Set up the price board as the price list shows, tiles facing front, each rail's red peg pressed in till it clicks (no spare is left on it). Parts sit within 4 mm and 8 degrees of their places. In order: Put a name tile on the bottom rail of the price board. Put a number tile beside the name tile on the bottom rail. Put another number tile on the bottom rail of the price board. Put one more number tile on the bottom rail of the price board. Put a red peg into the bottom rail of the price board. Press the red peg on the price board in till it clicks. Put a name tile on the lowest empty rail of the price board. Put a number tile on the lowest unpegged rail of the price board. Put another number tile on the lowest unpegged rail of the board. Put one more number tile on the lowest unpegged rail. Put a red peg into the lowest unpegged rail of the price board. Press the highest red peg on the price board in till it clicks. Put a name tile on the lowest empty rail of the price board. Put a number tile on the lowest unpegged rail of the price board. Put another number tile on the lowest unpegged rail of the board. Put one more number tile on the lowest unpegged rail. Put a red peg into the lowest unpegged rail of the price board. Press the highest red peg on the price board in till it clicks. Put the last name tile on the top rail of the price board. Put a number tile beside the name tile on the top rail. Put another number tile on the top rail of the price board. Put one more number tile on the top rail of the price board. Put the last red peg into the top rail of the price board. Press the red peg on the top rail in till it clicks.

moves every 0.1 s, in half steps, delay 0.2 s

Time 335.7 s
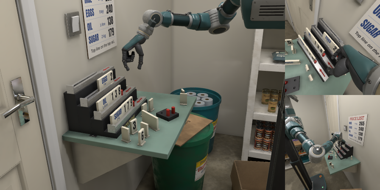C522 R493586541509599486403505475020t515522624i515571626m506544574r490540566l478539559e589543582

R616548502528426499500
R616546502528428504500
R617548504526430508500
R617548504525430510500
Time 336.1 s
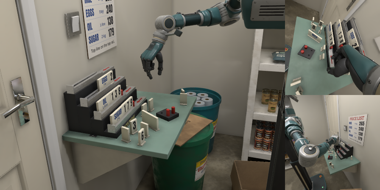C522 R516596543510599512428515432020t515522624i515571626m506544574r490540566l478539560e601535587

R614548503523432512500
R604548502520440514500
R574548502512458509500
R538542500506478506500
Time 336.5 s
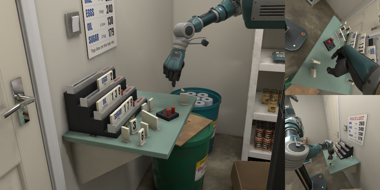C522 R538606544491595529464524410020t515522624i515571626m506544574r490540566l478539560e614524590

R511526498
hold
R501500497
hold
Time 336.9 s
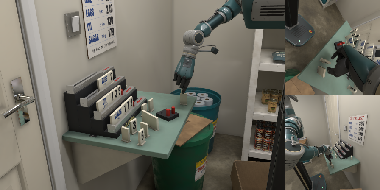C522 R543612545486594530472526407020t515522624i515571626m506544574r490540566l479539560e616523590

hold
R501510497500498500500t500505500i499494500
R499522498499494498500
R501534497t500505500i500494500
R501536497500496500500t500504500i501493500
R502532496t500504500i501493500
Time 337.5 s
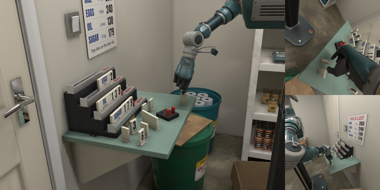C522 R542615545486594529475525407014t515526624i515566626m506544574r490540566l479539560e615526589

R501520497t500504500i501494500
R501510497t500504500i501493500
Rt500504500i501494500
Rt500504500i501493500
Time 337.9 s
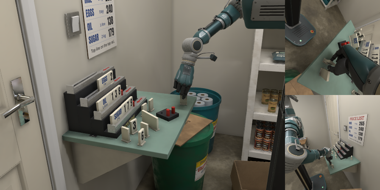C522 R543621545485594529475525406006t515531624i516559626m506544574r490540566l479539560e615529588

Rt500505500i501494499
Rt500504499i500495498
Rt501508497i501491496m500500497r500500498l500500498
Rt501512496i502488495r500500497l501500497
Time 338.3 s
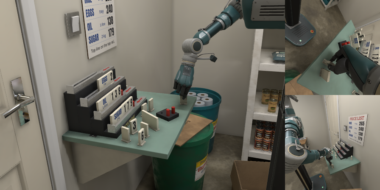C522 R543621545485594529475525406002t515533625i517554626m506544574r490540566l479539560e615529588

R501496497m500500497
R501482497m500500497r500500497l501501497
R496464498500502500500m500500497r500500497
R478444499498514501500m500500497l500500498
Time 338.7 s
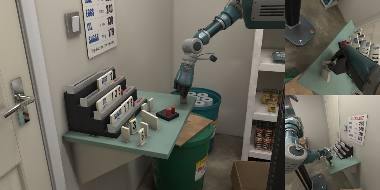C522 R543621545485594529475525406000t515534624i517553625m506544571r490540563l479539557e615528588

R455432499496528500500m500500497r500500497l500500498
R426438498492548502500
R401450499489562505500m500500497r500501497l500501498
R391458501490568506500
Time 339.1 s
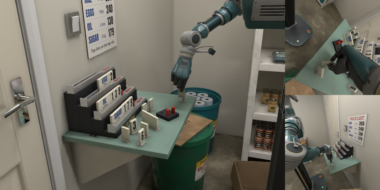C522 R537609545489595529463523410000t515534624i517553625m506544567r490540560l479540554e613527589

R389456502491570508500t502511497m500500497r500501498l500501498
R391456501493570511500
R391456501494570513500
R391458501496570512500m500501499r499501499l500501499
